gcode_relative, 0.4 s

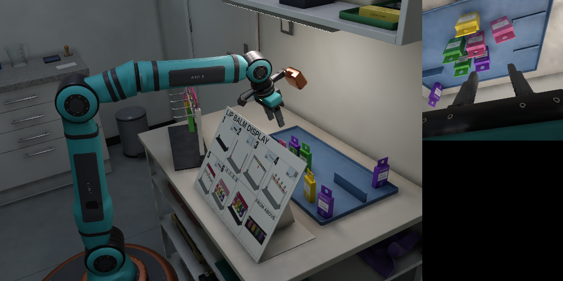R 694 -221 180, 34 -4 -94, 15 99 1, 53. Base. Camera -151 -1142 809, 46 74 -49, 82 -56 -8

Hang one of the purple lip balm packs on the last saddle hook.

G91 G1 X19.2 Y-25.0 Z-29.8 A-0.1 B0.2 C0.7 S50.1
